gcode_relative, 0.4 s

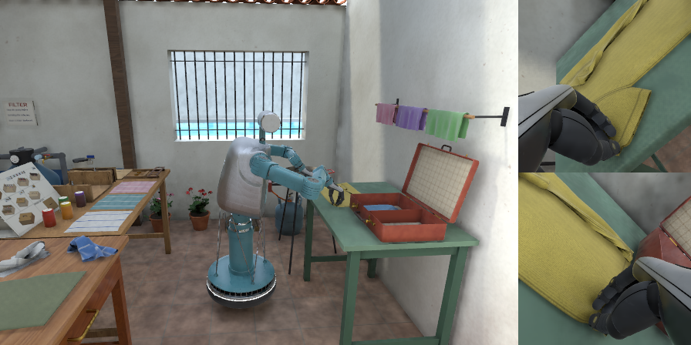R 567 -143 16, 1 0 -100, 100 4 1, 5, tips 15 36 124, 21 56 126, 4 56 125. L 469 151 16, 0 0 -100, -100 -4 0, 6, tips 15 -36 124, 21 -57 125, 4 -57 125. Base. Camera 44 -1812 682, 4 96 -27, 100 -4 0

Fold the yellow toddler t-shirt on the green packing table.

T1 G91 G1 X3.7 Y0.0 Z-0.7 A0.0 B0.0 C0.0 S0.0
T1 M100 (thumb) 0.2 5.0 0.2
T1 M100 (index) 0.1 -7.2 -1.4
T1 M100 (middle) 0.0 -4.9 0.1
T2 G91 G1 X2.6 Y-0.3 Z-0.9 A0.0 B0.0 C0.0 S0.0
T2 M100 (thumb) 0.0 -6.7 0.3
T2 M100 (index) 0.0 5.2 1.0
T2 M100 (middle) 0.0 5.1 1.0
